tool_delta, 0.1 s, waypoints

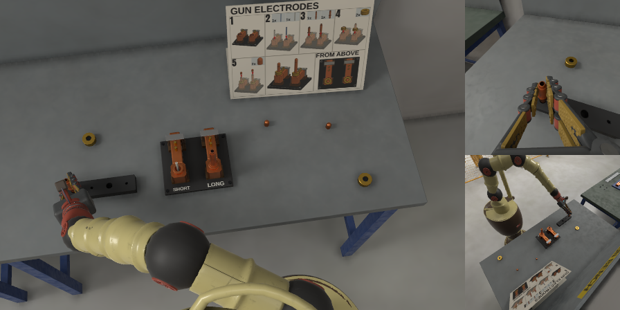R -454 1337 479, -38 64 67, 87 0 49, 15. Camera 1428, 0 92 39, 100 0 0

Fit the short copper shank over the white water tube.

R535531463499500500493
